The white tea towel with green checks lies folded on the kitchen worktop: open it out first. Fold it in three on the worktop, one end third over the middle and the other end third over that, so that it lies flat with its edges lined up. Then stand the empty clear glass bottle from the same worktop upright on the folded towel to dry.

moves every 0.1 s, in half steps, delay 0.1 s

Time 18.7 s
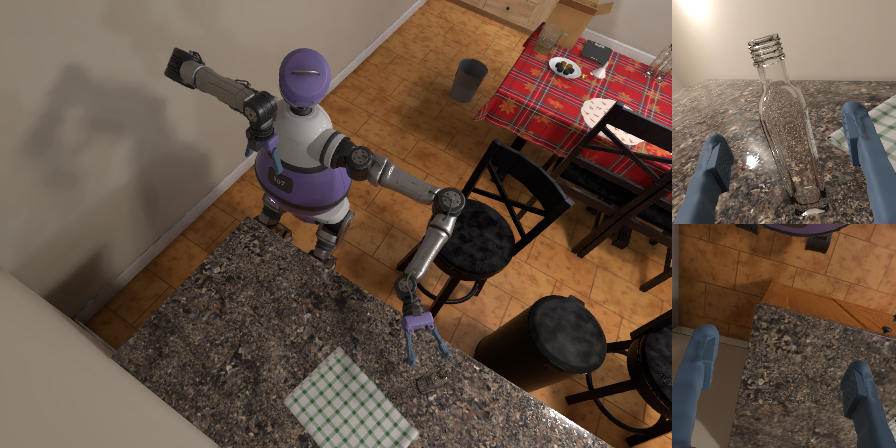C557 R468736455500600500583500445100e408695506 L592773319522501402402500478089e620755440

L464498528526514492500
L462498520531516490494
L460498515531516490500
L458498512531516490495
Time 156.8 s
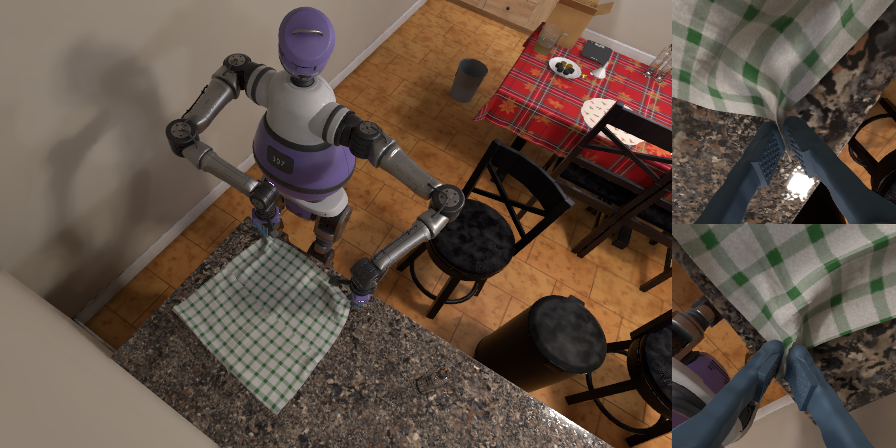C557 R470803432500600500401500486003e404737476 L545803371500600501492499600003e605728420

R514482524502486495500 L521482521503512499500
R529464548504474491500 L542466539508526497500
R537458560504472491500 L549458546511530496500
R535458559505472489500 L549456546512530497500
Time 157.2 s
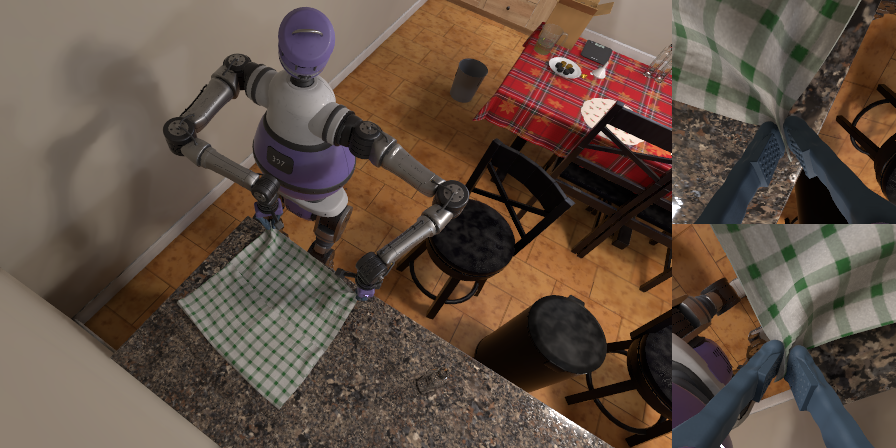C557 R475797441505600502404505471003e402735477 L553797378502600505507495600003e611728426

R533456554506470487500 L547456543512530497500
R531452549505470489500 L543452541511532496500
R526442540505470489500 L535442533511532494500
R519436531505468489500 L524436524513532495500
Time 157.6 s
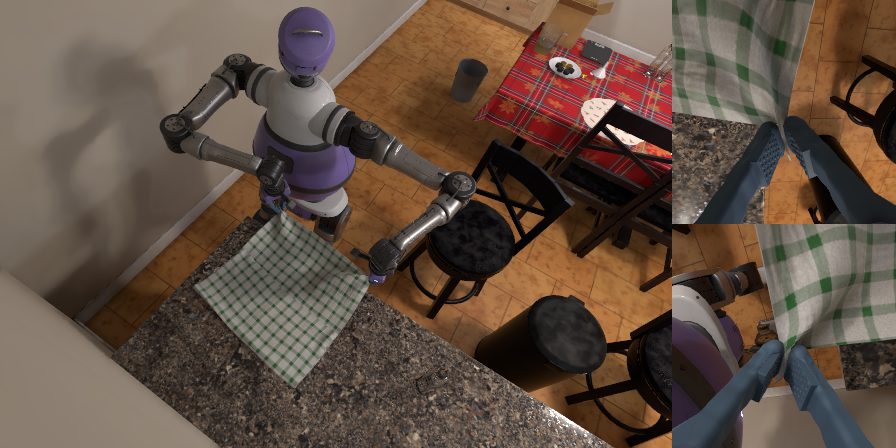C557 R481788450512599506413513453003e400733478 L561788386506599511528487595003e616728433

R506448511504468491500 L508446506512532497500
R494464495501468492500 L495462491509532500500
R484478482500466491500 L487478481510534502500
R478488475497464492500 L481486474509536504500
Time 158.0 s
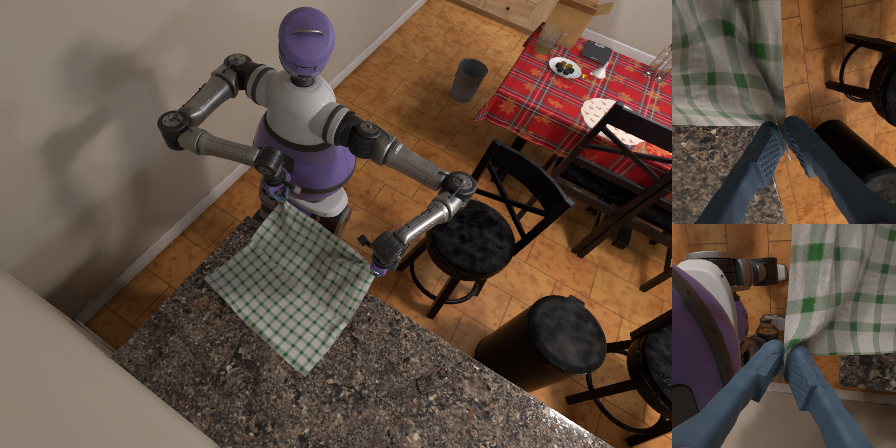C557 R481777451518598512431521431003e399730478 L562777386511598518553479582003e614727431

R474494471497466492500 L477492468507536503500
R475494469497466492500 L477494468507534503500
R473496468495464491500e496504500 L475496469507534503500e468486464
R473498468494466493500e494512504 L475496469506534505500e466482467
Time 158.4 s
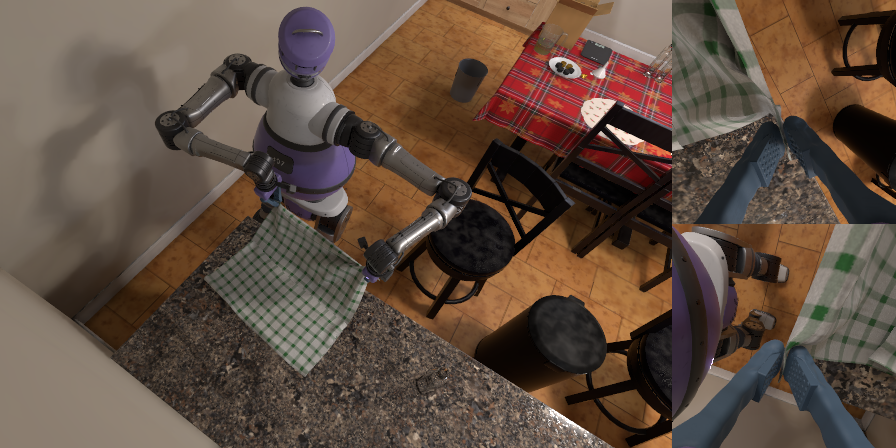C557 R477775446520597514450522416003e398731479 L557775381512597521571477566003e610726425

R473498468494466493500 L475496467506534505500
R471500467495466491500 L475498467506534505500
R466502458493470492500 L470502460506532505500
R457508450491474491500 L461506450505528504500
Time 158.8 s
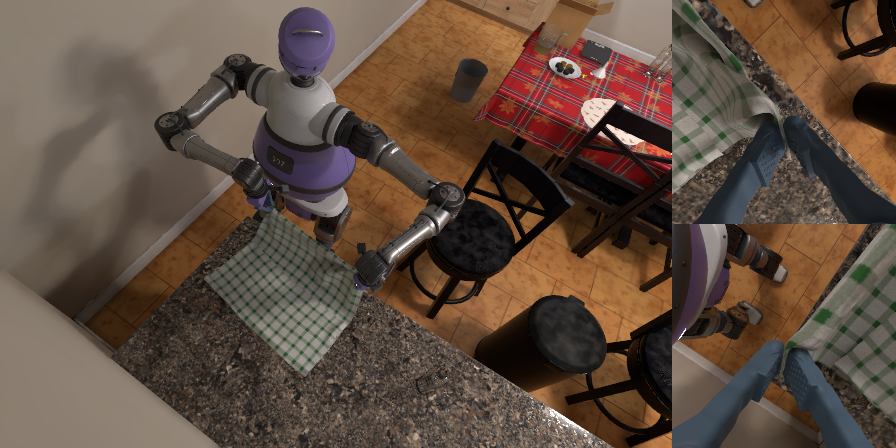C557 R470775437523596515478520405003e396734480 L550775372514596523588477541003e600723415

R445516436489480491500 L450514436500522504500
R438522424487484490500 L440520425498518505500
R433528420485486489500 L437528421498516505500
R432532421483488488500 L439532422498514505500e408498456
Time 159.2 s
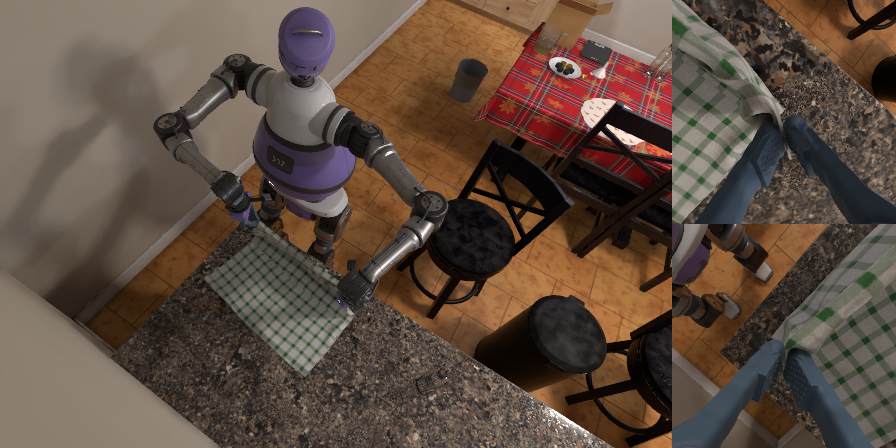C557 R460778424529595511492513401003e395736481 L540778359514596522594480529003e588722407

R436538428485490489500 L443534426498514505500e407506463
R441542432484490491500 L445536432496514505500e408516470
R445544436484490491500 L450546436496514505500e406524475
R449546442486490492500 L456546441496512505500
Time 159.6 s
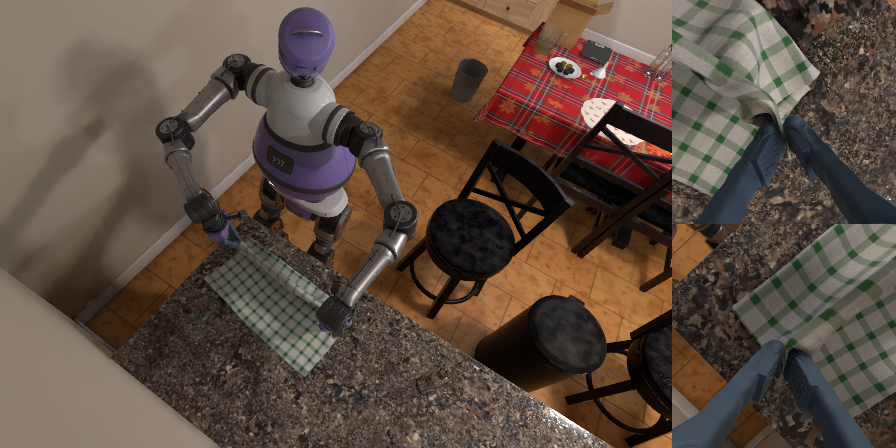C557 R447786409536593503501503400003e396740481 L527786343513597520597483518003e567724399

R458540453489492495500 L466538454497510503500
R467534466493494497500 L476530465497508501500
R474528471493496497500 L480526467497506501500
R475526473493496497500 L482524472497504501500
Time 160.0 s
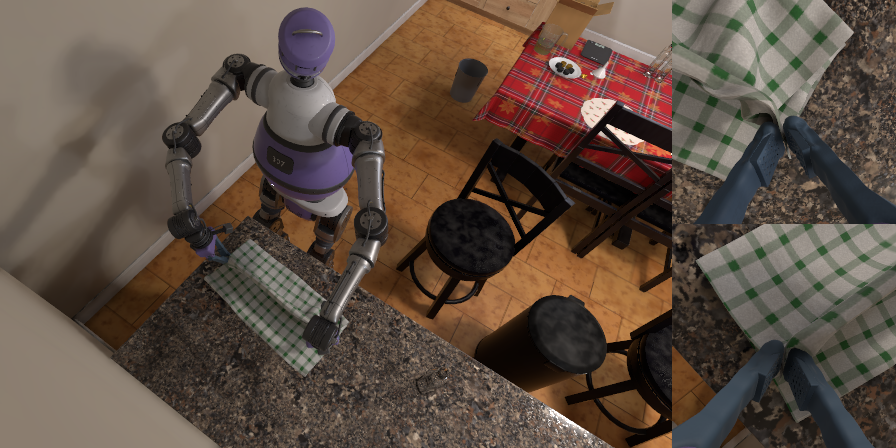C557 R439794399542591498508495400003e402744478 L519794333512598518598486511003e542731397

R481518485 L489516484
L499506493497502501500
hold
L505498498500500500500
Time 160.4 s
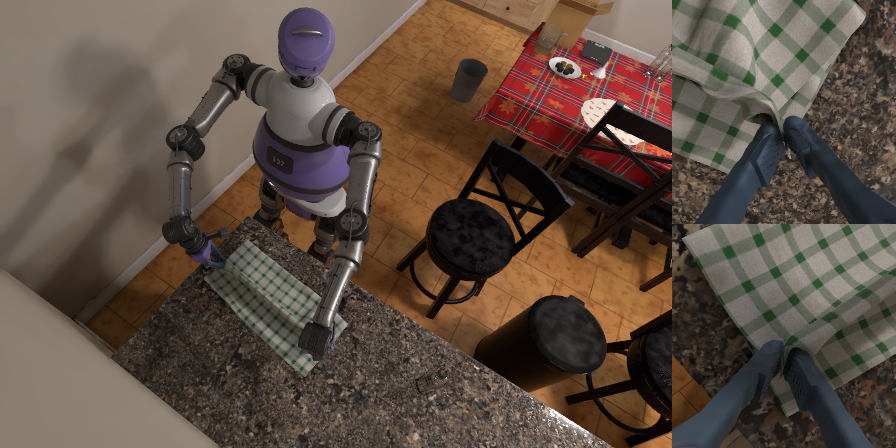C557 R437796397543590497509493401003e404744478 L517796331511598517599487509003e536734398

hold
hold
hold
hold
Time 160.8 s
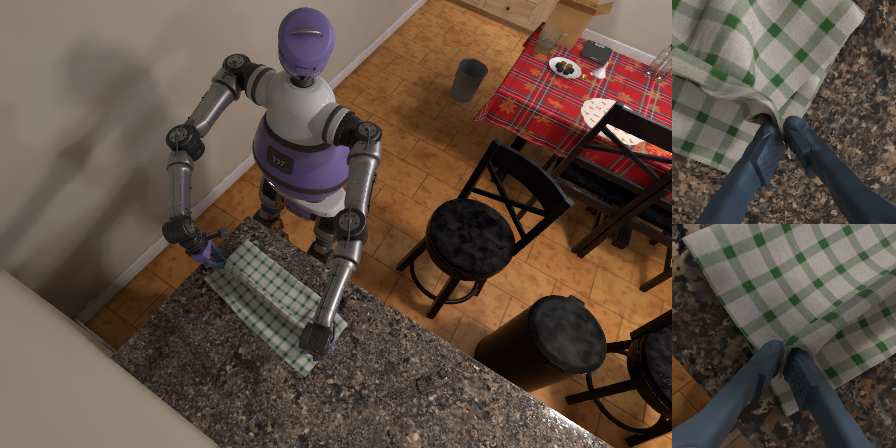C557 R437796397543590497509493401003e404744478 L517796331511598518599487509003e534734398

R485510489497504501500 L493508486489500504500
R475518478495506502500 L483516475478502510500
R473520472492504503500 L480518471475502513500
R475520473491504505500 L478516470476502514500
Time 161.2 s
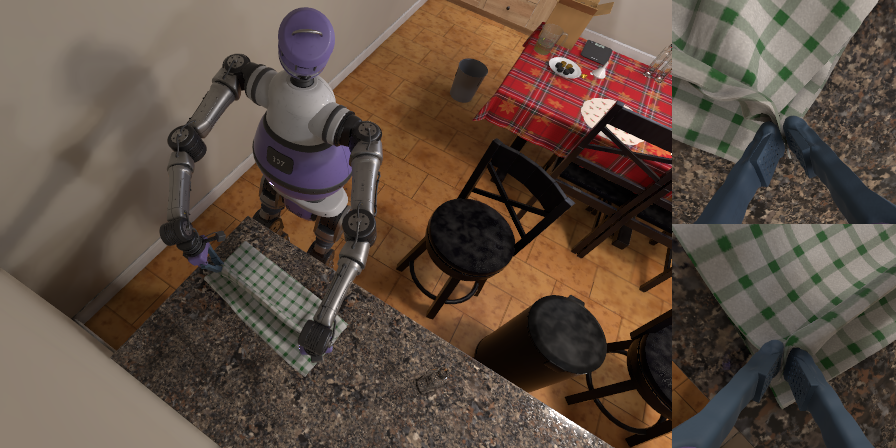C557 R434798393542590493507489401003e406744476 L514799327506600506599494509003e543733397

R472522474492506503500 L478518470476502514500
R470522474492506503500 L478518470474502515500
R473522472492506503500 L480518471474502515500
R474520475492506503500 L481516474476502514500e527502499
